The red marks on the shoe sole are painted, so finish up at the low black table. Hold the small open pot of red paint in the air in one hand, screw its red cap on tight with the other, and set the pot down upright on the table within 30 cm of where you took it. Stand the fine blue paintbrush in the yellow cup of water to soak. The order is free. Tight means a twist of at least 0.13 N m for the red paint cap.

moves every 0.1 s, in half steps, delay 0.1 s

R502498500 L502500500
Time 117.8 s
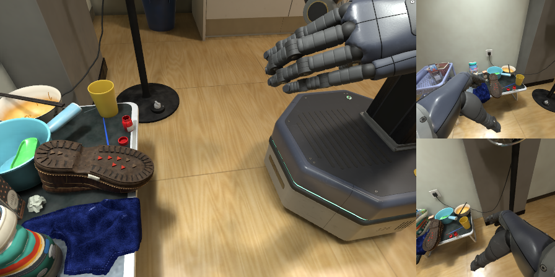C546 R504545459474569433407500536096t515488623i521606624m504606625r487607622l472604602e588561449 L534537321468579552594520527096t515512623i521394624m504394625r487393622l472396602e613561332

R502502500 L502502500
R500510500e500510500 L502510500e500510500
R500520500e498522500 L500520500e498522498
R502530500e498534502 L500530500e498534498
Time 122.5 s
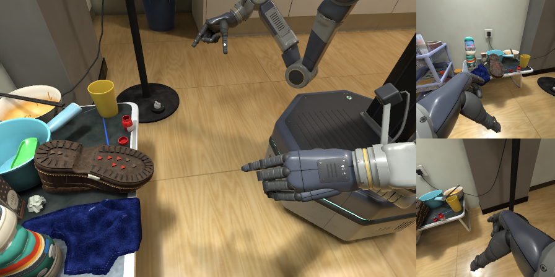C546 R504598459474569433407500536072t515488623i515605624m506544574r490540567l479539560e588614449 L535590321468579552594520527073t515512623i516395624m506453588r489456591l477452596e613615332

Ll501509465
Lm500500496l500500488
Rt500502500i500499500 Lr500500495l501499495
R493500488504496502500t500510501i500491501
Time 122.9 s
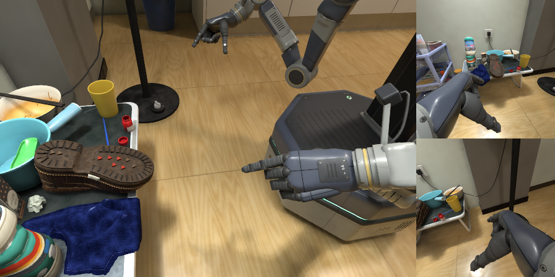C546 R504598459474569433407500536071t515488623i515605624m506544574r490540567l479539560e588614449 L535590321468579552594520527072t515512623i515395624m506456575r490460570l479462562e613615332

R484502471510490503500t500513501i500488501 Lr500499497
R473502454518484505500t500515501i500484501
R466504440525480508500t500513500i500486500
R462506432527476508500t500513500i500487500
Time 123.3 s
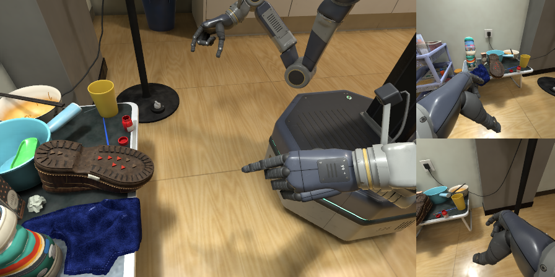C546 R499600450479577439403493525045t515505624i516587625m506544574r490540567l479539560e587614449 L535590321468579552594520527072t515512623i515395624m506456574r490460567l479461560e613615332

R459506428527476508500t500513500i500488500
R459504426527476510500t500509500i500493500m500500499r500500499l500500499
R461504426529476510500t500499500i499500500m500499500l500500499
R459506426529476508500t500502500i500499500l501500500
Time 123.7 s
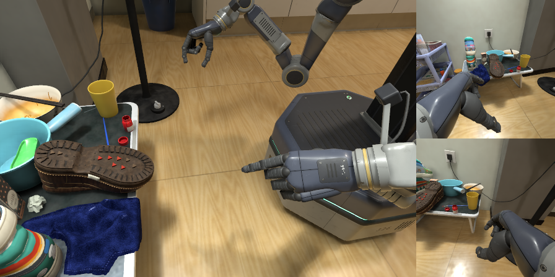C546 R490601435484587453401484504029t515516624i515577625m506544574r490540566l479539559e581613450 L535590321468579552594520527072t515512623i515395624m506456574r490460567l479461560e613615332

R459506426527476508500t501509499i501489499m500500499l500500499
R461506428527476510500t499500500i500499500m500501500l500500501
R461506428529476510500t499500500i500501500
R461506426529476508500t499498500m500500501l500500501
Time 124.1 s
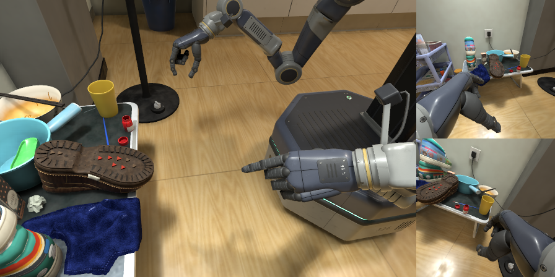C546 R481603420485594470404479482026t515518624i516574625m506544574r490540566l478539560e572610451 L535590321468579552594520527072t515512623i515395624m506456574r490460567l479461560e613615332

R461506426527476508500
R461506426527474510500
R461506426527474510500
R461506428527476508500e445468494
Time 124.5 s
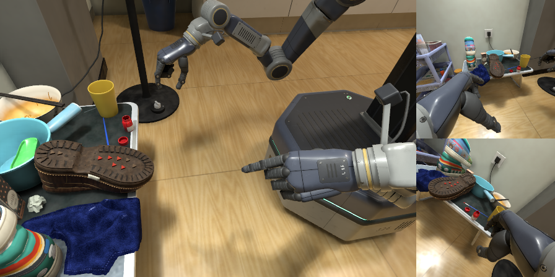C546 R472605404484598487411480459026t515519624i516575625m506544574r490540566l478539560e560605449 L535590321468579552594520527072t515512623i515395624m506456574r490460567l479461560e613615332

R461508428527476508500
R461508428527476510500
R461508426527476510500
R461506428527476510500
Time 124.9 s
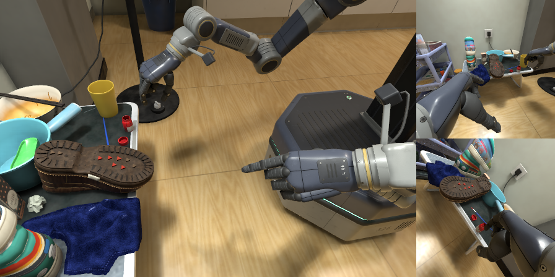C546 R463607389478598504421485440026t515519624i516575625m506544574r490540566l478539560e548596445 L535590321468579552594520527072t515512623i515395624m506456574r490460567l479461560e613615332

R463508428527476510500
R463510428527474508500
R459514430527474508500
R460526446523480509500
